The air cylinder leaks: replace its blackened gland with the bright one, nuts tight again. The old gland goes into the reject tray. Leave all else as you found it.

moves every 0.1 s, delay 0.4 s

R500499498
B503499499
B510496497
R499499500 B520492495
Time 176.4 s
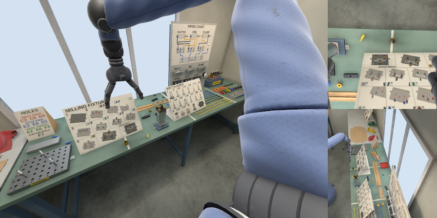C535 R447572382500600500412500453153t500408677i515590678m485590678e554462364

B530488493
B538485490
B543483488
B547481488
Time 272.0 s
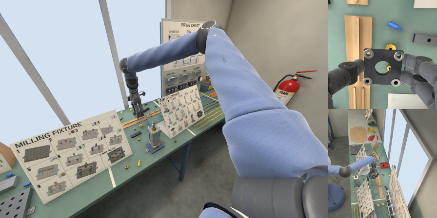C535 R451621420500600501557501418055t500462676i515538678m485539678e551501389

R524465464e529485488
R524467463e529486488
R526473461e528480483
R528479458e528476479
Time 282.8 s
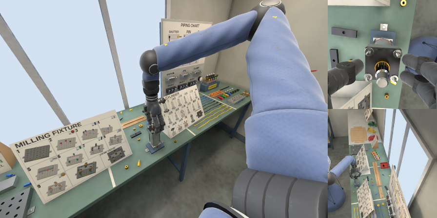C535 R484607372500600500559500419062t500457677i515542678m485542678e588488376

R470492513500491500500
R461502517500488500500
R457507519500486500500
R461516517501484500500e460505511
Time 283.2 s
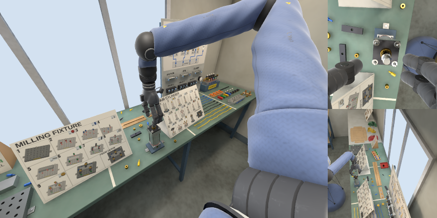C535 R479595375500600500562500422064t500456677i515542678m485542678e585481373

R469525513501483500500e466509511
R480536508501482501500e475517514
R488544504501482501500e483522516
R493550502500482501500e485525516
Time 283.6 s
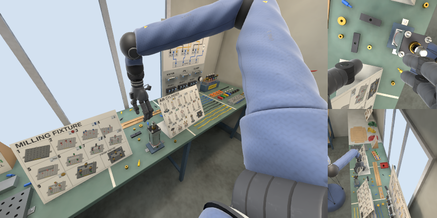C535 R463598383501600499577499436064t500456677i515542678m485542678e568481377

R494551501500482501500e486527516
R494549501501483501500e486527515
R495544500501484501500e487525513
R496532500500488501500e491520510
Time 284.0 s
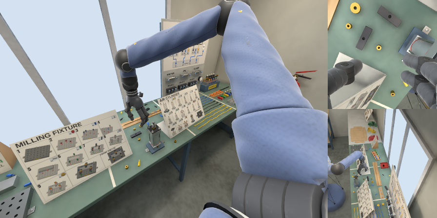C535 R457616386501600499591499458064t500456677i515542678m485542678e557488383

R499520500500493501500e495513506
R500509498501497501500e499508503
R500502498
hold
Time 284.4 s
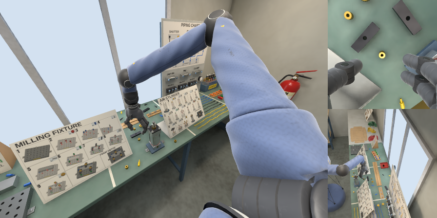C535 R455635387501600499598499480064t500456677i515542678m485542678e551497387

R499498499500500500500
R499500499t500504500i500496500m500496500
R500505499t500512500i500488500m500488500e503516507
R500511499t500512500i500488500m500488500e506528512
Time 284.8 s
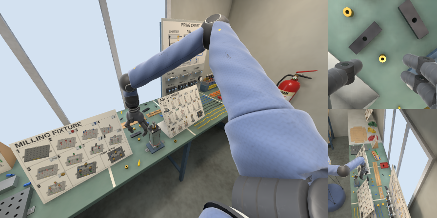C535 R455637387500600500598500482064t500456677i515542678m485542678e550498388

R501516499t500512500i500488500m500488500
R500516499t500513500i500488500m500488500
R499515498t500513500i500488500m500488500
R499515498t500513500i500487500m500488500
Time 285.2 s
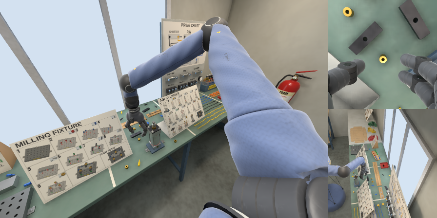C535 R455640387500600500598500482046t500465677i515533678m485533678e552504391

R500514498t500502499i500498499m500499499
R500512499t500505498i500496499m500496499
R500509499t500501500i500499500m500499500
R500506499t500505499i500496499m500496499
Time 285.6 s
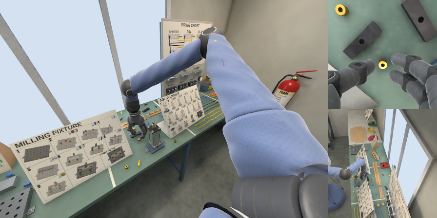C535 R455647387500600500598500482016t500481677i515519678m485520678e550510393

R499502499t500507498i500495499m500495499
R499500499t500509497i500493498m500493498
Rt500507497
Ri500496499m500492498
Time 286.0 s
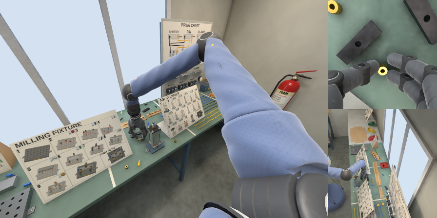C535 R455652387500600500598500482010t500484676i515516678m485517678e549513394

R500498498t500506498m500491497
R500496498
R500490499
R499482499i500499500m500490497
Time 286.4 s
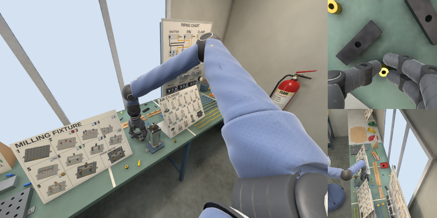C535 R455652387500600500598500482004t500487675i515510676m485517678e549513394

R499468499e506481493
R501456498500499499500e509474490
R502448497500497499500e513470488
R503447497500495500500e514471487
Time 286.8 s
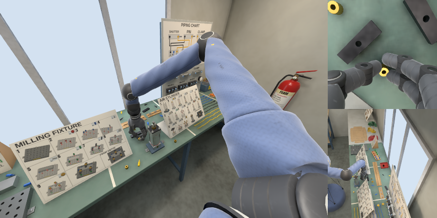C535 R455649387500600500598500482003t500487675i515508676m485517678e550511393

R504446497500494500500e515471486
R505446497500493499500e515472485
R505446497500493499500e514473484
R507448496499493499500e516474484
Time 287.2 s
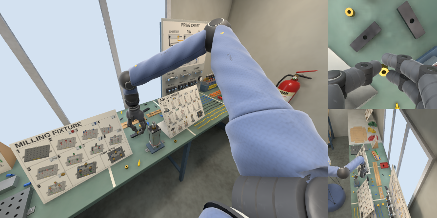C535 R456629386500600500599500486003t500487675i515508676m485517678e555498388

R514454495499493499500e521478485
R524463495500494499500e529484486
R536475495500494500500e540493488
R544485495500495500500e546499489
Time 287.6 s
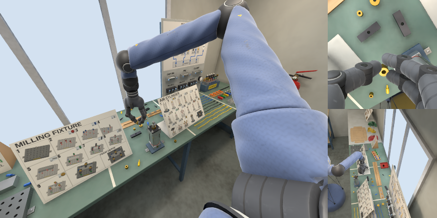C535 R458606385500600500600500496003t500487675i515508676m485517678e562486381

R544493494499496499500
R537500495500497499500
R525511496500498499500
R515522497500498499500
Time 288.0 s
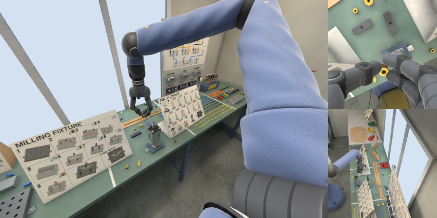C535 R472595384499600500600501505003t500487675i515508676m485517678e579481375

R507524498m500489496e504513507
R502518498e500509505
R499508498
hold
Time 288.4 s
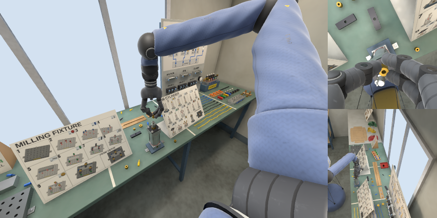C535 R484600383500600500600500509003t500487675i515508676m485517678e589485374

hold
R500499498
hold
hold
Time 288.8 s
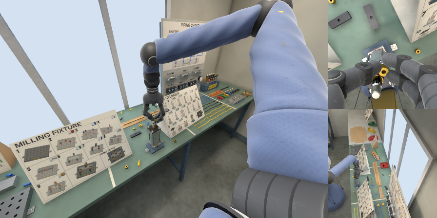C535 R485605382500600500600500509003t500487675i515508676m485517678e589487375

R499499499
R499500499
R499502499
R499503499
R499503499
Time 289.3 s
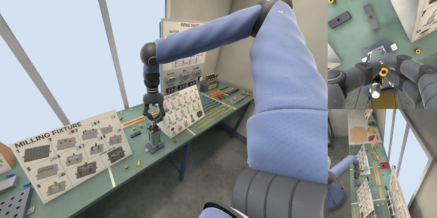C535 R485605382500600500600500509003t500487675i515508676m485517678e589487375

R499503498
R500502498
R500502498
hold
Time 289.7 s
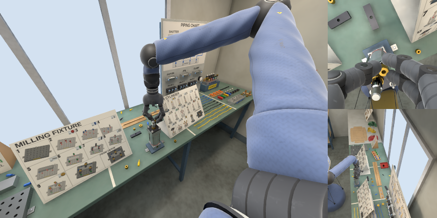C535 R485606383500600500600500509003t500487675i515508676m485517678e588488376

hold
hold
Rt500503499m500495498
R500498499t500501500m500499500
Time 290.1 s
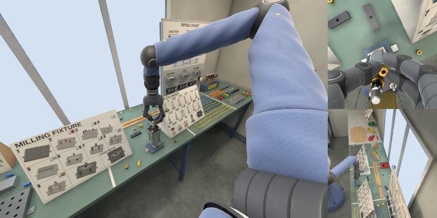C535 R485608382500600500600500509003t500487676i515508676m485516678e588489376

R500497499t500499500i500502500m500502500
R499496499t500497500i500503500m500503500
R499490498t500497499i500505500m500504499
R499482497t500492500i500511501m500508500
R497472495t500484500i500519502m500514500e504487491
R494466490500501500500i500517502m500510501e501483490
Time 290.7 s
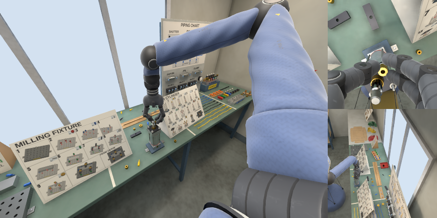C535 R485607383500600500600500509007t500484676i515509676m485518678e588489376

R488474483500502500500t500491500i500512501m500506500e494486494
R483487475500502500500
R476498467500503499500
R471501460500504500500
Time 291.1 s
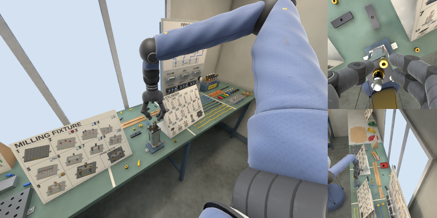C535 R483597381500600500600500509035t500470676i515526677m485530678e589483373

R469504455499504500500e466494504
R469505454499504500500e464493503
R469512457499505500500e460498506
R470521461500505501500
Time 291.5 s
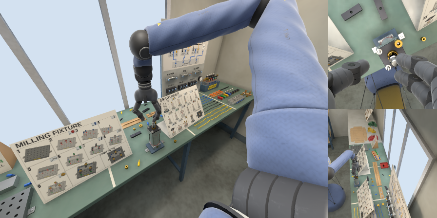C535 R474595368500600501600500504042t500467676i515531678m485532678e579479373

R475533468499505501500
R478540474499505501500
R480545478499506501500e459524516
R480546478500506501500
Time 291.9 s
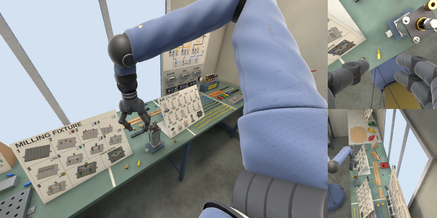C535 R461600351501600501600499497042t500467676i515531678m485532678e560477376

R480545478500505501500
R481545479500505501500
R484546483500504501500e462533511
R488545487500503500500e467532510
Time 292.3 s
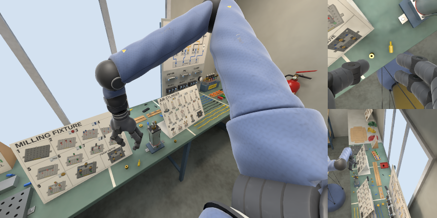C535 R452619341501600500599499489042t500467676i515531678m485532678e541486381

R494534492e480527509
R498522496e492519507
R500510499
hold
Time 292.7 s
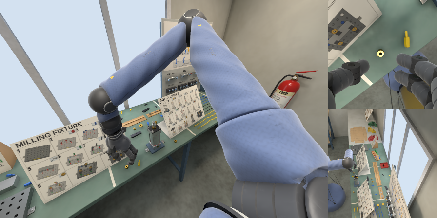C535 R446639334501600500599499483042t500467676i515531678m485532678e523499386

hold
hold
R500504499t500504500i500497500m500496500
R501510499t500511500i500489500m500488500
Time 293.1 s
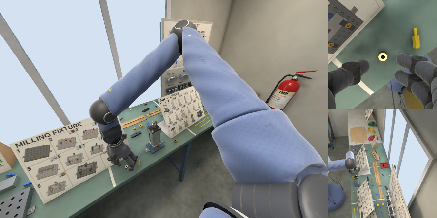C535 R445645333501600500599499483042t500467676i515531678m485532678e520503387

R501513499t500511500i500489500
R500512499t500511500i500489500m500488500
R499509498501501501500t500501500i500499500m500499500
R499506498t500503499i500498499m500497499
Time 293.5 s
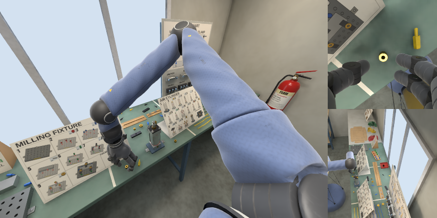C535 R446647334501600500599499483034t500472676i515528678m485528678e519505388

R500502499500500500500t500503500i500497500m500496500
hold
Rt500503501i500497501m500496501
Rt500501500i500499500m500499500
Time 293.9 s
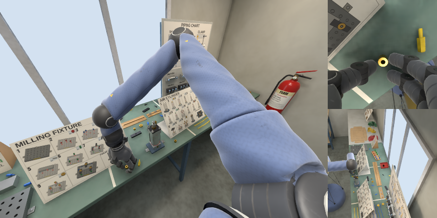C535 R446652333500600500598500482018t500479676i515520678m485519678e518509389

Rt500504499i500497499m500497499
R499497499t500507497i500494498m500494498
R500491499t500509496i500493497m500493497
R500482499i500492497
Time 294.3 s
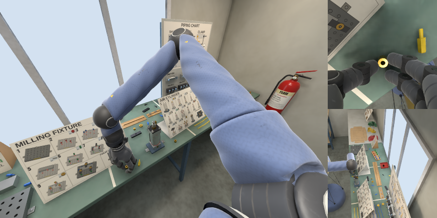C535 R446652334500600500598500482010t500483677i515517678m485515678e518509389

R501469500t500507498i500491497m500497499e514477494
R503458501500501500500t500506498e521469491
R508453507500503500500e532468491
R514454513500505500500i500490497m500499500e541472492
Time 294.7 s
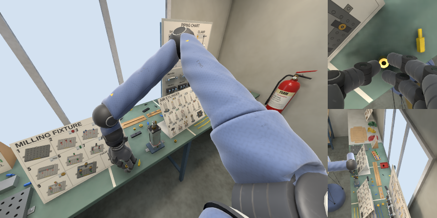C535 R446649334500600500598500482004t500487675i515517678m485508676e520506389

R518455518500506500500
R520456520500506499500
R521458520500506499500
R521459520500506499500e547481489
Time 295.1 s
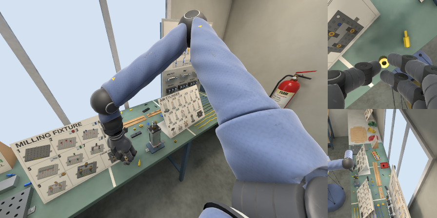C535 R449631337499600500598501478003t500487675i515517678m485507676e532493385

R525463522500507499500e549484489
R530468524500507499500e551491490
R536477525500506499500e554499492
R539486525501505499500e553505493
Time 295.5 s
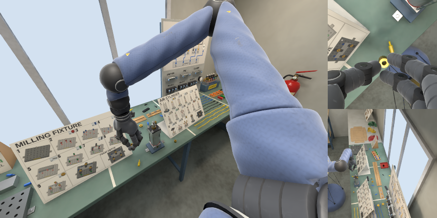C535 R458613346499600500595501470002t500487675i515517678m485506675e553484381

R536493522501504499500e545508495
R529499518500503499500e535510497
R517505510500502499500
R507508503
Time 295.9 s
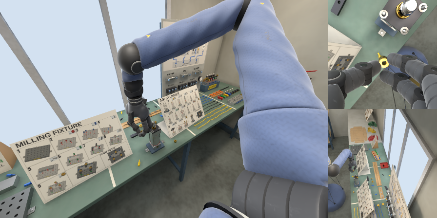C535 R473603357499600500592501461002t500487675i515517678m485506675e575482376

R501505500t500506498i500489496
R500501499
hold
R500499498
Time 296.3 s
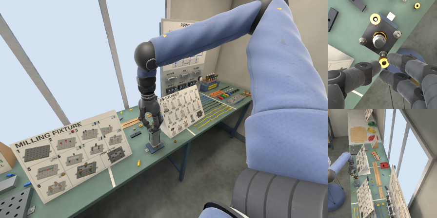C535 R481604362500600499591500458002t500487675i515517678m485506675e584486376

hold
R499500499t500505498i500490496
R498502499
R499503499
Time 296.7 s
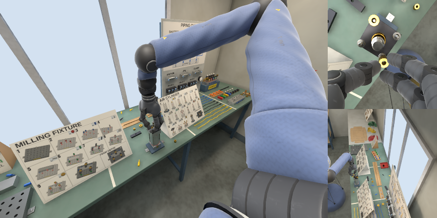C535 R482605362500600500591500458003t500486676i515516678m485506675e584486376

R499503498
R500503498
R500503498
R499502499
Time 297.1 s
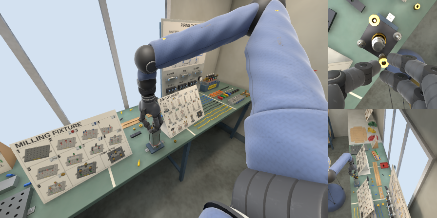C535 R481606363500600500591500458003t500486676i515516678m485506675e584486377

R499501499
hold
R500499498
hold
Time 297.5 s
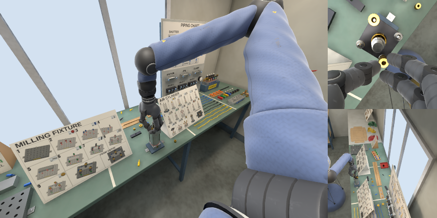C535 R481608363500600500591500458003t500486676i515516678m485506675e583487377

hold
Rt500504499i500495499
R500498499t500501500i500500501
R500497499t500499500i500502500m500502500
R500496499t500497499i500503499m500503500
R500490498t500496499i500504499m500505500
R499482499501501500500t500492500i500508500m500512501
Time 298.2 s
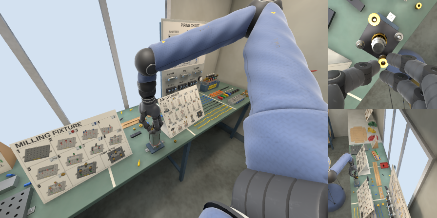C535 R481608362500600500591500458004t500485676i515516678m485506675e583487377

R497472502501502500500t500485500i500515500m500520502e506487490
R493467506500502500500i500511500m500518502e505485489
R488474513500504500500t500492500m500512501e498491495
R483487522500507500500m500506501e490498502
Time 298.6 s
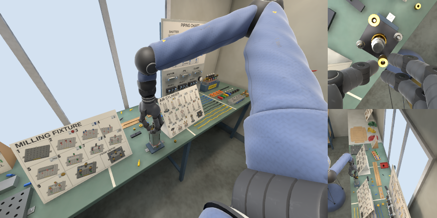C535 R481605362500600500591500458011t500481676i515519678m485510675e584486376

R476498532500510500500e480503508
R471503539500512500500e474505510
R468505541500513500500e470507511
R468507541501514500500e469509512
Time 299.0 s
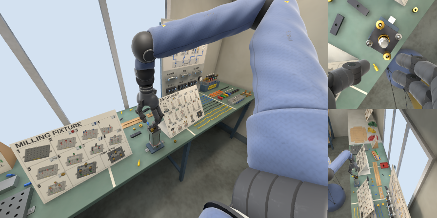C535 R478595367500600500589500454040t500468676i515531678m485529678e582481374

R469514537502515500500e468513514
R470524533502515500500e468518516
R472535527501515501500e469524517
R474541523501515501500
